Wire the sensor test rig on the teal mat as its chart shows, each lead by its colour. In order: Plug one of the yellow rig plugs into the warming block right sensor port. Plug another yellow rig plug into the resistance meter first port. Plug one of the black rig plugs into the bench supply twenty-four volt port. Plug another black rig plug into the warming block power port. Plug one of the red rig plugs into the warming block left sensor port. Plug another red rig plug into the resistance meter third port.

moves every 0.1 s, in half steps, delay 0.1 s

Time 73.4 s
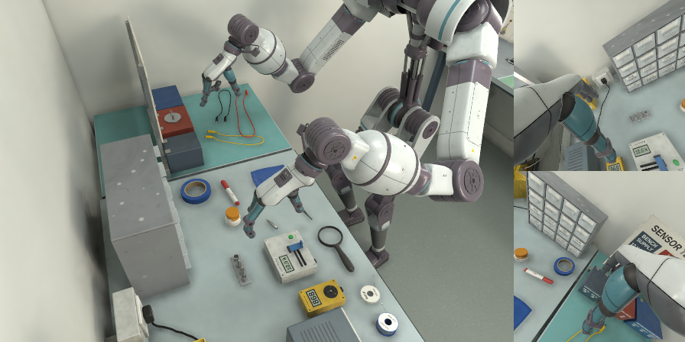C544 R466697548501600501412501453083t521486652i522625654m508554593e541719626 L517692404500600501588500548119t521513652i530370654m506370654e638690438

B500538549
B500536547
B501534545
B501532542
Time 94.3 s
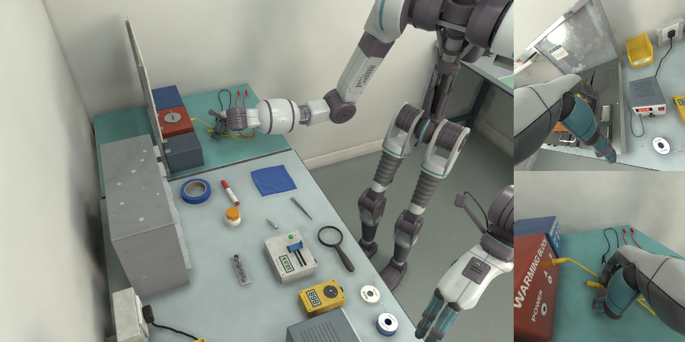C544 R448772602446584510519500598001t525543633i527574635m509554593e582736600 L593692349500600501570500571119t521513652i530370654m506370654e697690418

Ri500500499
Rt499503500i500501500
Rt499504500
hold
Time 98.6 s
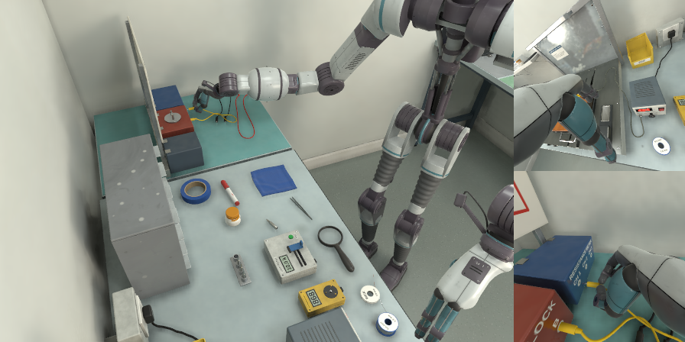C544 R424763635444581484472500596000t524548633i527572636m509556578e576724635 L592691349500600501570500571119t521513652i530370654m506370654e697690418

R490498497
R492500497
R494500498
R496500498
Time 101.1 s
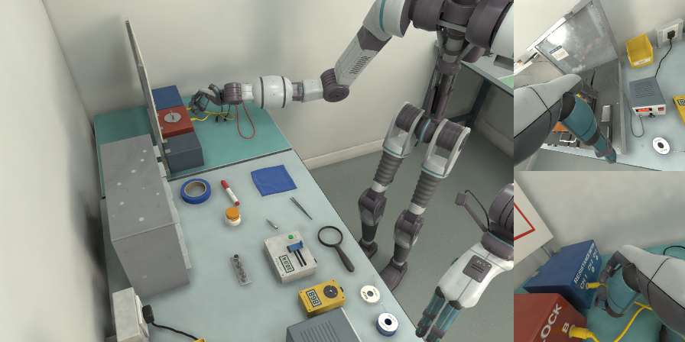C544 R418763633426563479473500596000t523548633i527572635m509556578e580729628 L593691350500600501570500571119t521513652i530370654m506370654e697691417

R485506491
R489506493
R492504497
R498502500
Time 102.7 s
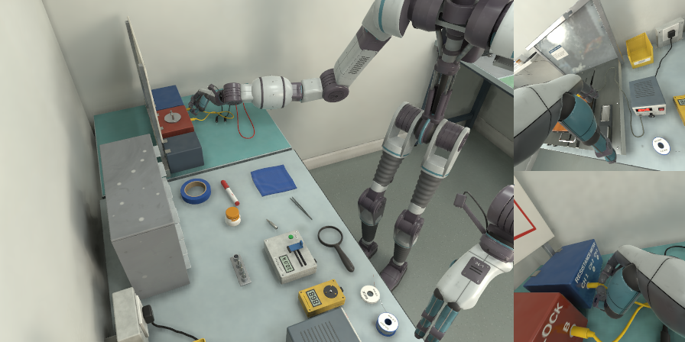C544 R418763634426564479472500596000t524544633i527573635m509554587e580729629 L592692349500600501570500571119t521513652i530370654m506370654e697691418

R500498500t500498500i500501500m500501504
hold
R506494502500498500500t500499500i500502499
R516482505500492500500i500502500
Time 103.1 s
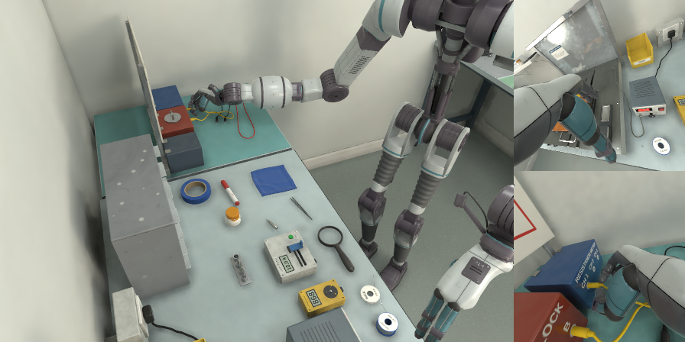C544 R418763634426564479472500596004t524540633i527575635m509554593e581729629 L593692349500600501570500571119t521513652i530370654m506370654e697691417

R531472508500482498500e533480569
R545468512502468494500e543460614
R557470513505454490500e550444634
R565480511507444489500e554436633
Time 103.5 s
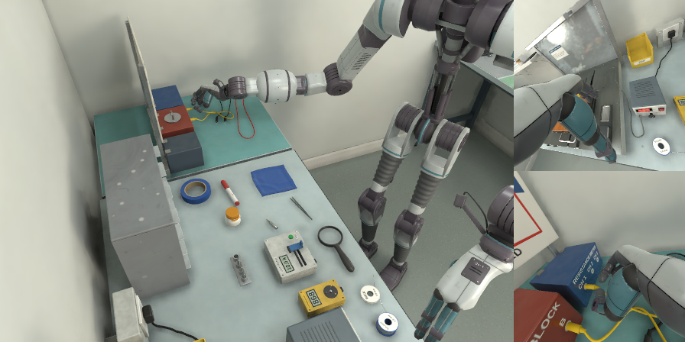C544 R426758635432566468458500591006t524539633i527577635m509554593e590722648 L592691349500600501570500571119t521513652i530370654m506370654e697690418

R566482507507438491500e548428624
R564488505509436491500e537416621
R562496507511436491500e517402618
R556500502509438493500e501392610
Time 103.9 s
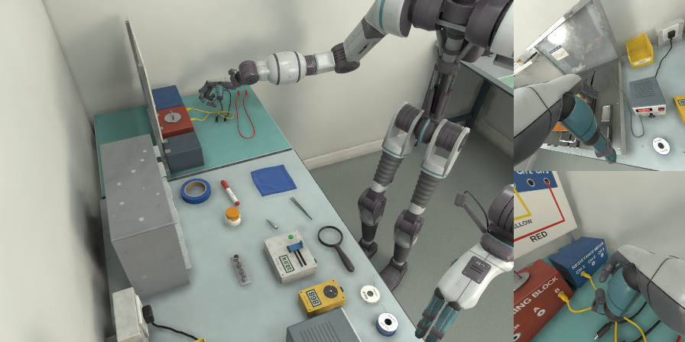C544 R441756636455574449424499565006t524539633i527577635m509554593e598707671 L593692349500600501570499571119t521513652i530370654m506370654e697691418

R550504504509440493500e489394593
R548516506511444493500e478402575
R538512501508446497500e463402563
R534520501510450497500
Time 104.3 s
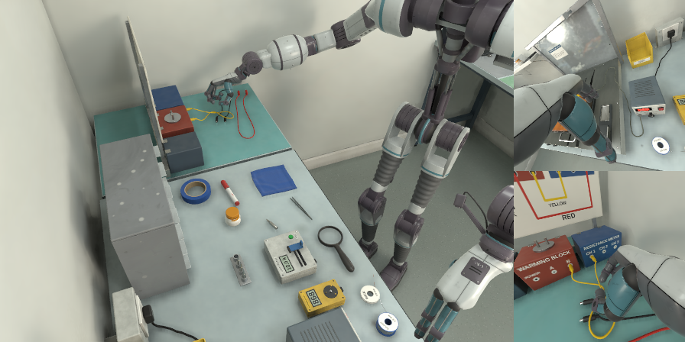C544 R452758636481579442405499530006t524539633i527577635m509554593e595688687 L593691349500600500570500571119t521513652i530370654m506370654e697690417

R528524502510454499500
R518522499506462498500
R510526501504472498500
R504518500502484500500
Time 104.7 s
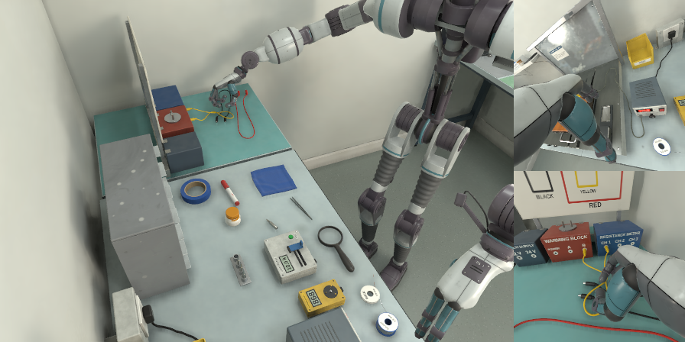C544 R458763636499583445400500501006t524539633i527577635m509554593e590684688 L592691349500600501570500571119t521513652i530370654m506370654e697691417

hold
hold
hold
hold
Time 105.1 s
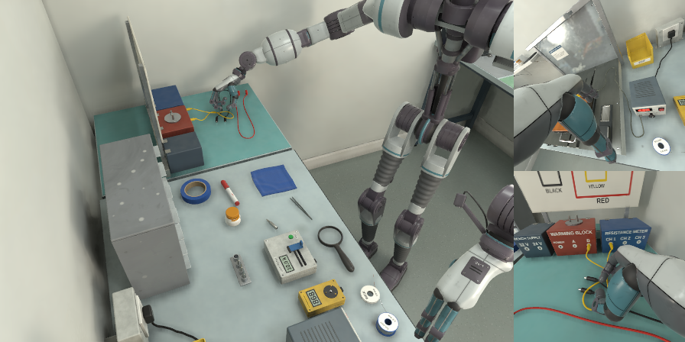C544 R458764636502583445400500496006t524539633i527577635m509554593e590685687 L592691349500600501570500571119t521513652i530370654m506370654e697691417

hold
R503506492
R507514483
R510522477
R510528479e496504494
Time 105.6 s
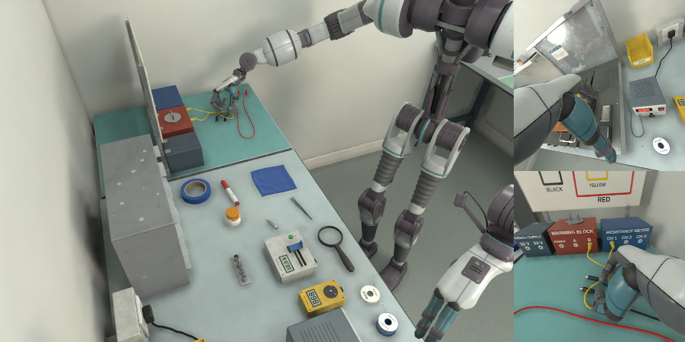C544 R459766634502583445400500496006t524539633i527577635m509554593e590687687 L592691349500600501570500571119t521513652i530370654m506370654e697691417

R509528485e497504492
R507524492e501510492
R508522499e506510494
R506510498e502508496
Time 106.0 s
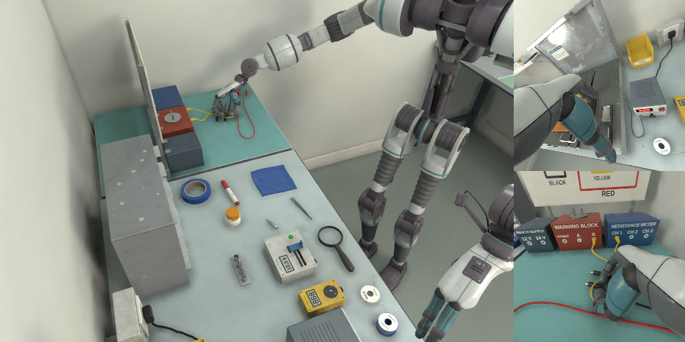C544 R461772631502583445400500496006t524539633i527577635m509554593e590688685 L592692350500600501570499571119t521513652i530370654m506370654e697690418

R506506498e502502498
Ri499500500
Rt500501501i500498500
R502504502500500498500t499505500i500495500
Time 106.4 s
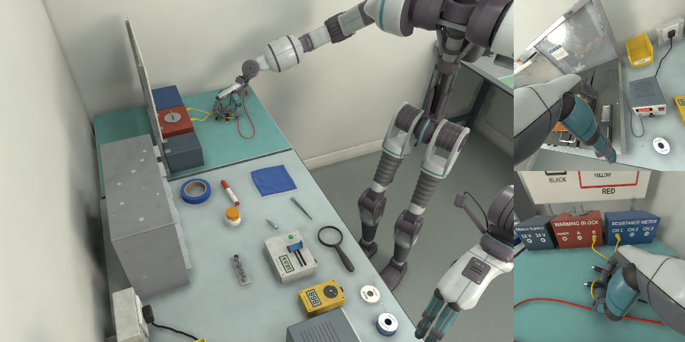C544 R461772631502583445400499496006t524540633i526577635m509555593e590688685 L593691349500600501570500571119t521513652i530370654m506370654e697690418

hold
Rt499504500i500495500
Rt500503500i501495500
Ri501495500
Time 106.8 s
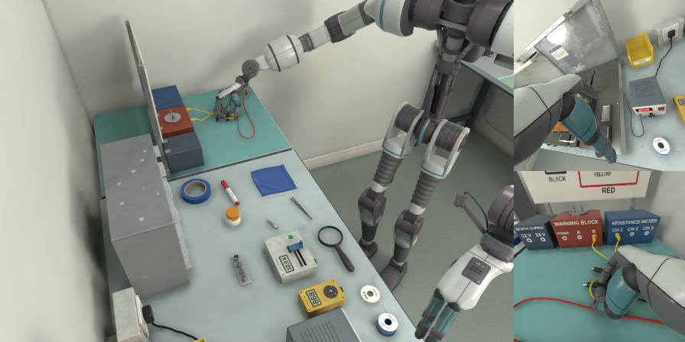C544 R462772631502584445400500496000t525543633i527573636m509555593e590688686 L593692349500600501570500571119t521513652i530370654m506370654e697690418

Rt500503500i501494500
Rt499504500i500499500
Rt499500500
Rt500503498i501495497m500500499
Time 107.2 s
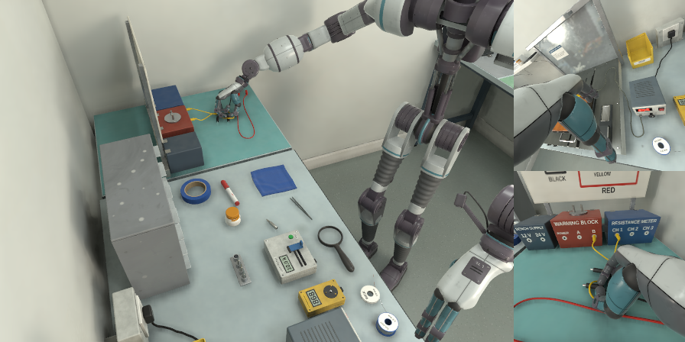C544 R462772631502584445400500496000t525545634i527569636m509555593e590688686 L593692349500600501570500571119t521513652i530370654m506370654e697690418

Rt500507496i501491495m500499496
Rt501510495i502489494
Rm500500496
Rm500500496
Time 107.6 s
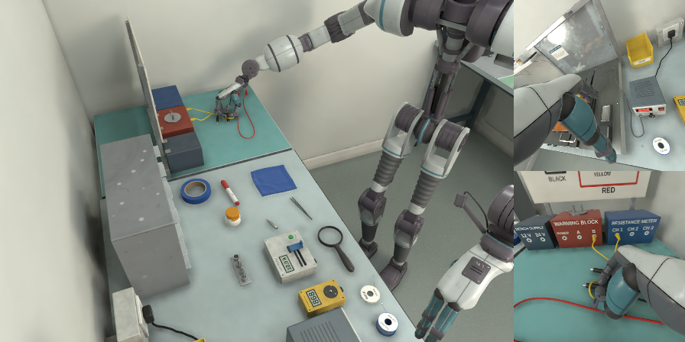C544 R462772631502584445400500496000t525545633i527569636m509554590e590688686 L593691349500600501570500571119t521513652i530370654m506370654e697690418

Rm500500496
Rm500500496
hold
Rm500500496
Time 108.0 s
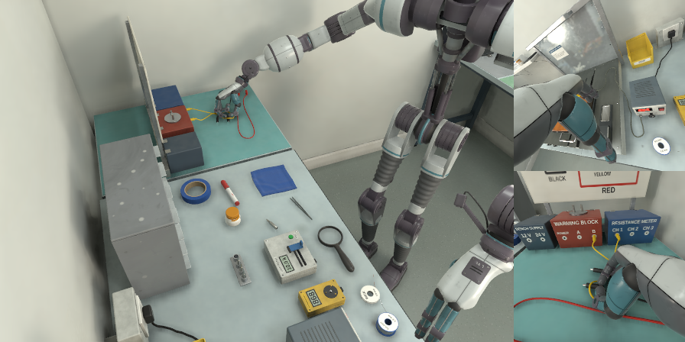C544 R462772631502584445400500496000t525545633i527569636m509555585e590688686 L593691349500600501570500571119t521513652i530370654m506370654e697690418

R500494498
R500484496500502500500
R499466488500508500500t500509496i502491495m500500496
R502454478500516500500t500506497i501494497e504458528
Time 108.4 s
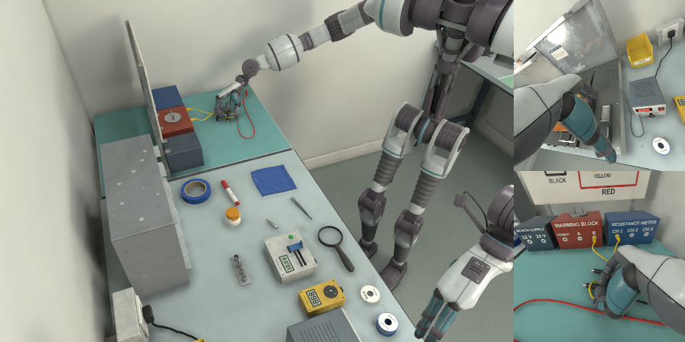C544 R462769630501584445400501498000t525545634i527569636m509555582e590685688 L592691349500600501570500571119t521513652i530370654m506370654e697690418

R503456466500524500500t500505497m500501497e515484515
R505468460500528500500t500506497i501493497
R499468456498530502500t500508496i501492496
R502478454500536500500t501509496i502491495
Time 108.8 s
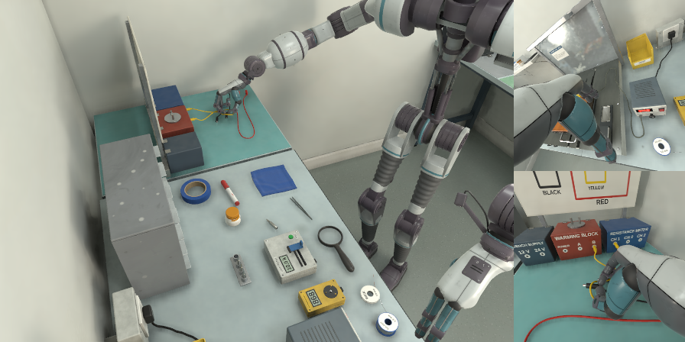C544 R461761622491584446401500517000t525544634i527569636m509556579e596688687 L593691349500600501570500571119t521513652i530370654m506370654e697690418

R500482444500542500500t501510495i502490494
R499484434500546500500i502489494
R500490428500548500500
R498494426500550500500
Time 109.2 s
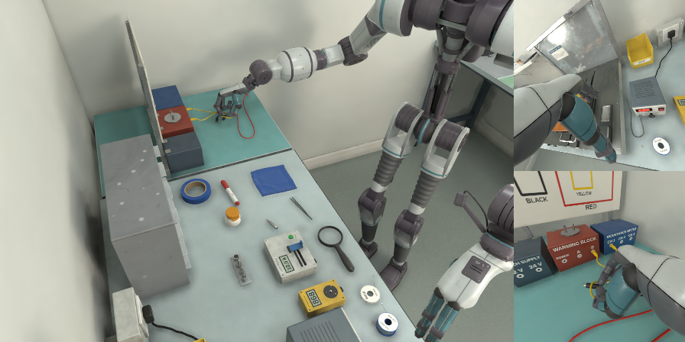C544 R461758610475583451412501547000t524545634i527568636m509556579e607715663 L593691349500600501570500571119t521513652i530370654m506370654e697690418

R496498423502552500500e513608331
R494502421502552500500
R494506419502552498500e491570335
R489504415500550500500e470542367
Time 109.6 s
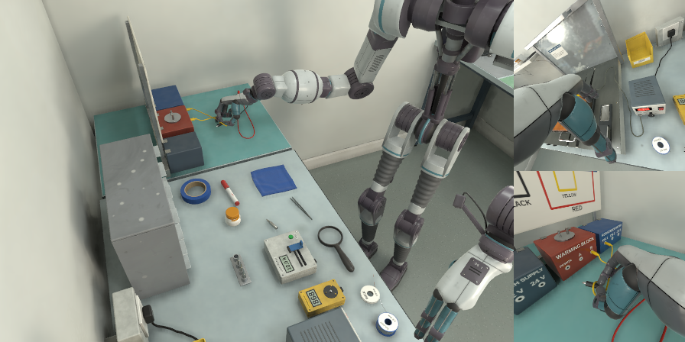C544 R458758595458583463434500575000t524546633i527568636m509556579e608734629 L592692350500600501570500571119t521513652i530370654m506370654e697691418

R489510417500550498500e452522402
R484516421502550498500t501508496e438512419
R478518420502548498500e431508410
R474516426500540498500e428500424
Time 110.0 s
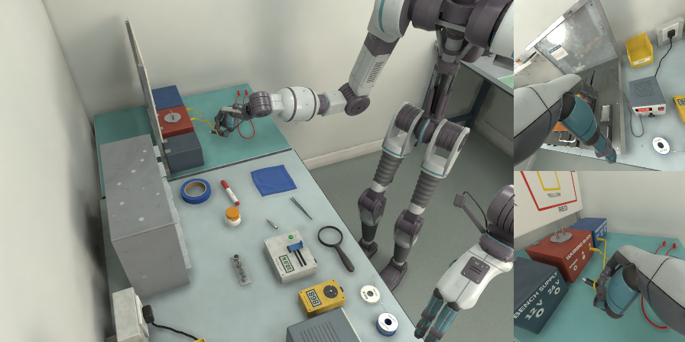C544 R454759581447583480465500594000t524548632i527568636m509556579e596737611 L592691350500600501570500571119t521513652i530370654m506370654e697690418

R473518438500528498500t502507497i502489494e436496441
R475514464502516498500t501506498e453494460
R481510480
R489504493
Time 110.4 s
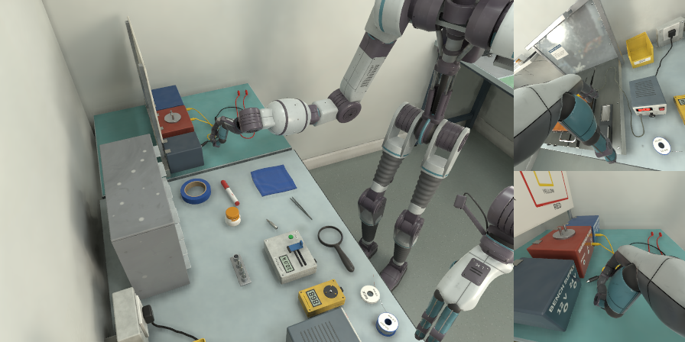C544 R449762572445583488478500598000t524550631i528564635m509556579e587737602 L592691349500600501570500571119t521513652i530370654m506370654e697690418

R496504500500500498500
hold
Ri502492496
Rt501504499i501494497m500501498
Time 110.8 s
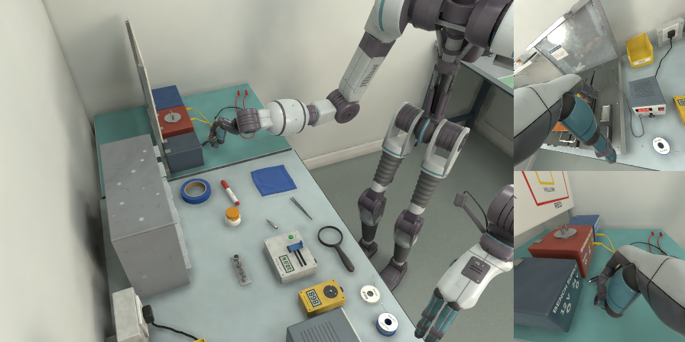C544 R448762572446583488478500598000t524550631i528564635m509556579e586736601 L592691349500600501570500571119t521513652i530370654m506370654e697690418

Rt500499500i500499499m500501497
Rt500498501i500501500m500500498
Rt500496501i500504500m500499504
Rt500493501i499509500m500496510
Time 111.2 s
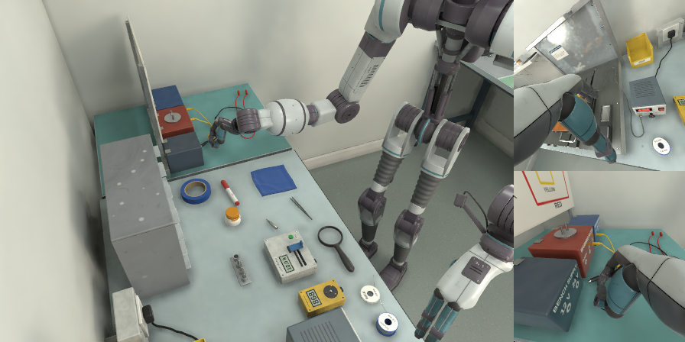C544 R448762572446583488478500598000t524548632i528566635m509556577e586736601 L592691349500600501570500571119t521513652i530370654m506370654e697690418

Rt500492501i499510500m500496512
Rm500500511
Ri499504500m500501507
R502496502m500502504
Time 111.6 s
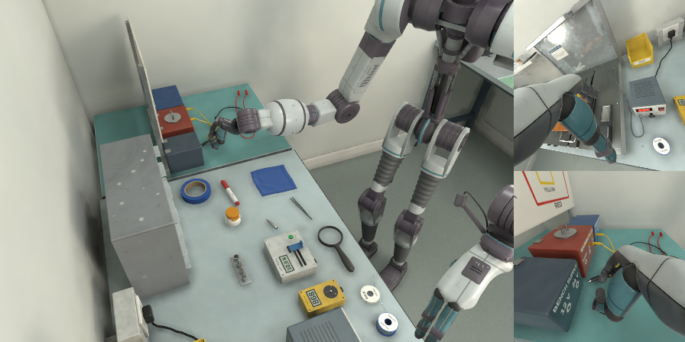C544 R448762572446583488478500598004t524540633i527576635m509554591e586736601 L592691349500600501570500571119t521513652i530370654m506370654e697690418

R508484505500498500500t500498500i499502500
R513472513500490500500t501499500i500501500
R512468529500478500500
R507470543500466500500
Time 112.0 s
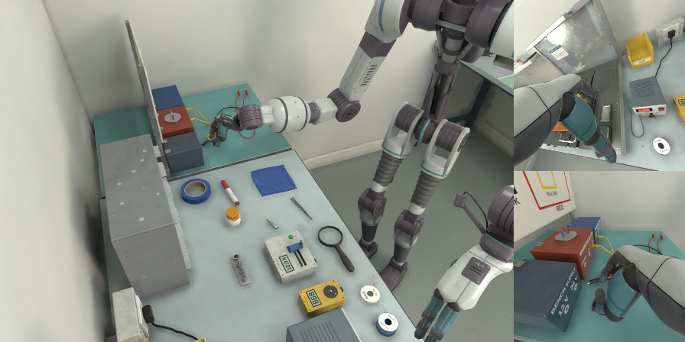C544 R450758574447583484471500596007t524539633i526577635m509554593e588736607 L592692349500600501570499571119t521513652i530370654m506370654e697690418

R494480552500456500500e513478617
R484492553500450500500e506468631
R476506552498448500500e498458630
R474520546498450500500e494452622
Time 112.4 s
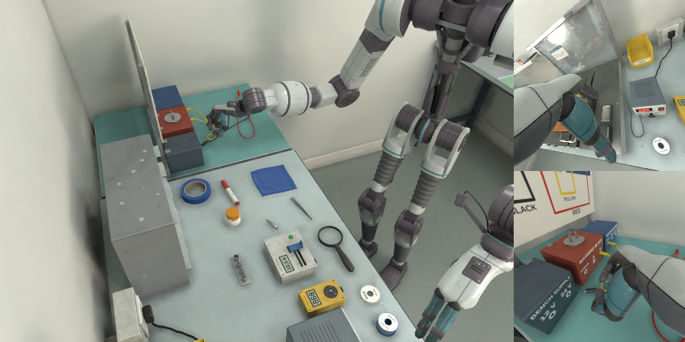C544 R449757584456584468441500581007t525539633i527577635m509554593e590730631 L593692350500600501570499571119t521513652i530370654m506370654e697691418

R475526538498456502500e490450604
R482532529498464502500
R488534519498474502500
R493528509500484500500
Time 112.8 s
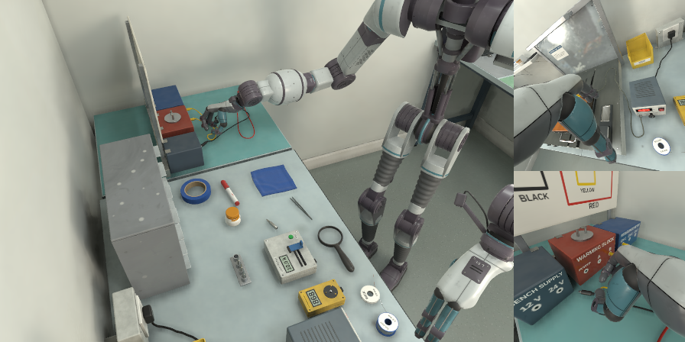C544 R445763590465584458422500563007t525539633i527577635m509554593e588722648 L593691350500600501570500571119t521513652i530370654m506370654e697690418

R498516504500492500500
hold
hold
hold
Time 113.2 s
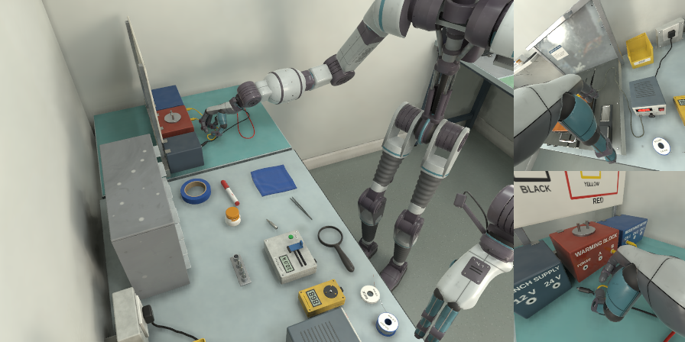C544 R445765590467584456420500560007t525539633i527577635m509554593e588721650 L593691349500600501570500571119t521513652i530370654m506370654e697690418

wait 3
R500502500
hold
R500502500
hold
hold
R495504490
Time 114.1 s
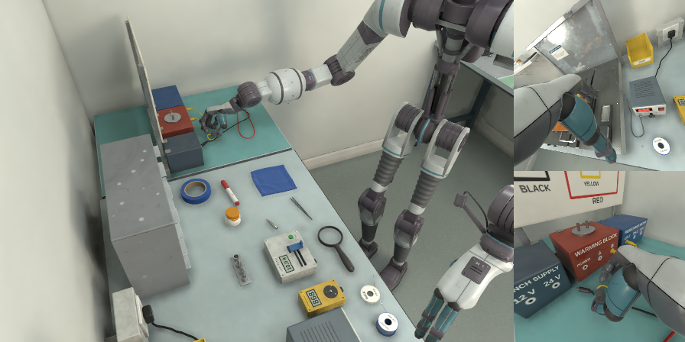C544 R445765591467584456420500560007t525539633i527577635m509554593e588721649 L592691349500600501570500571119t521513652i530370654m506370654e697690418

R490508479
R486516473
R486524473
R491528481
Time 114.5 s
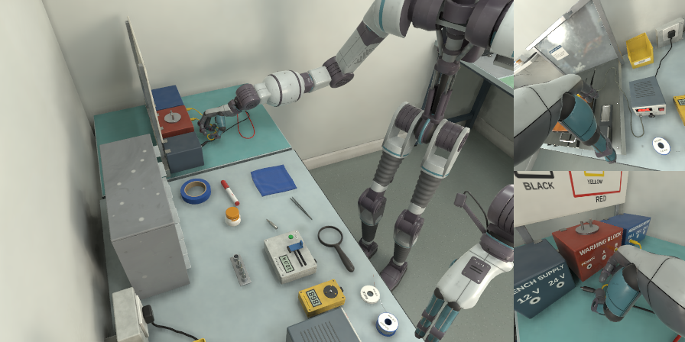C544 R443767586467584456420500560007t525539633i527577635m509554593e585723645 L593691349500600501570500571119t521513652i530370654m506370654e697690418

R495526490e497506488
R498522498e500502496
R500514500e502502498
Re502502498
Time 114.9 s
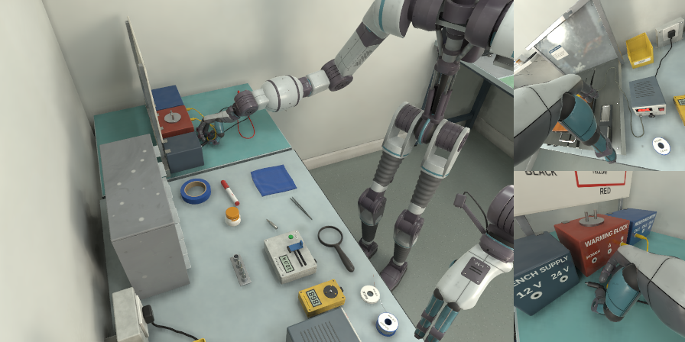C544 R442772585467584456420500560007t525539633i527577635m509555593e585724643 L592691349500600501570500571119t521513652i530370654m506370654e697690418

Rt499500500
Rt499501501i500498500
Rt499505501i500495500
Rt499504501
